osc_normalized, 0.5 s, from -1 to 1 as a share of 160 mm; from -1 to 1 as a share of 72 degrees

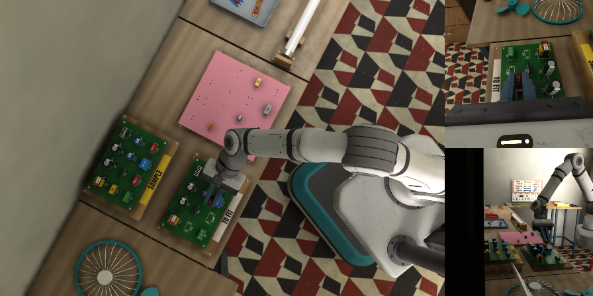R 375 498 78, -32 69 -64, 91 42 0, 12. Camera 373 453 1430, 7 -5 -100, -61 -79 0

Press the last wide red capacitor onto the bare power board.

[-0.205, 0.190, -0.217, 0.000, 0.000, 0.000, 1.00]
